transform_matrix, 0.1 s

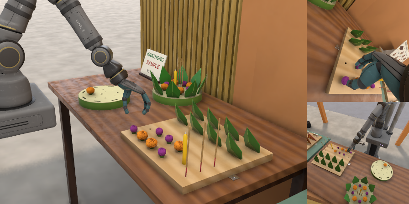R 422 -185 75, -8 -14 -99, 88 -47 0, 46, tips 13 10 104, 18 68 105, 3 69 105. Base. Camera -55 -1094 507, 48 80 -36, 86 -51 0
matrix: 0.467 0.881 -0.082 0.422 0.869 -0.474 -0.143 -0.185 -0.164 -0.004 -0.986 0.075; gripper: 0.046; thumb: 0.013 0.010 0.104; index: 0.018 0.068 0.105; middle: 0.003 0.069 0.105
base: 0.000 0.000 0.000

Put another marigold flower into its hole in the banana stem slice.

matrix: 0.576 0.811 -0.102 0.411 0.798 -0.585 -0.143 -0.243 -0.176 0.001 -0.984 0.064
